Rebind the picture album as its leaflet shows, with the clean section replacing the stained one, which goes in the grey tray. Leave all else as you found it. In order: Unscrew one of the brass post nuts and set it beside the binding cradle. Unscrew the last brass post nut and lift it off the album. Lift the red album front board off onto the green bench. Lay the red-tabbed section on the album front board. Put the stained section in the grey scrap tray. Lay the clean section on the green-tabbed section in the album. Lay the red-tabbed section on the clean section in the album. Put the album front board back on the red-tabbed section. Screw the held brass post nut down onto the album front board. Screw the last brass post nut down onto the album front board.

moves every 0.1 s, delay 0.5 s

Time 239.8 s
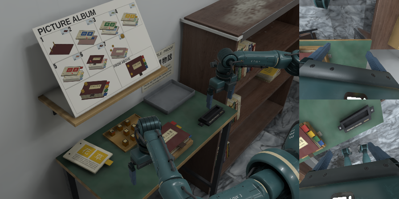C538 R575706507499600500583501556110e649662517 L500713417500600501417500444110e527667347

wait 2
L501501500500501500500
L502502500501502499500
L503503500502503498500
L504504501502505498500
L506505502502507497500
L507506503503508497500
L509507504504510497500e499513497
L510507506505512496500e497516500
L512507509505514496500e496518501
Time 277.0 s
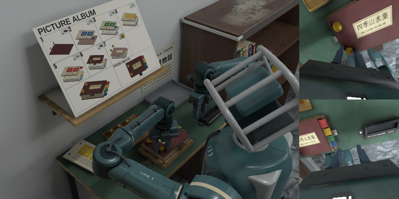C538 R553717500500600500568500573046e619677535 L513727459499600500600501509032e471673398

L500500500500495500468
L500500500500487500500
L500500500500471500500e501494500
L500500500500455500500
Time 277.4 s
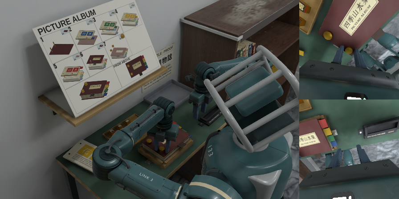C538 R554717500500600500568500573046e619677535 L513727459499600501596501471032e470675398

L500500500500447500500e501492499
L500500500500445500500
L500500500500446500500
L499500499500446500500e502491499
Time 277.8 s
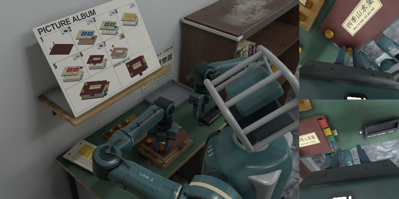C538 R553717500500600500568500573046e619677535 L513727460499600501599501485021e470674398

L499500499500446500500
L499500499500445500500
L500500499499445500500e503489500
L500500499499444501500
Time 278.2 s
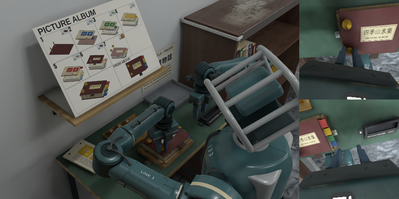C538 R554717500500600500568500573046e619677535 L513727460499600500581500559021e471671398

L500500499500445501500
L500500499500446500500e503490499
L500500499499446500500
L500500499499445500500
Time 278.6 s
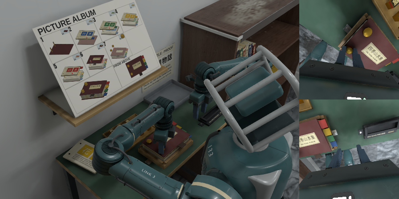C538 R554717500500600500568500573046e619677535 L513727460500600500513500599021e471668397

L500500498499446500500e504487499
L500500498500446500500
L500500498499445501500
L500500498499446500500e507487500
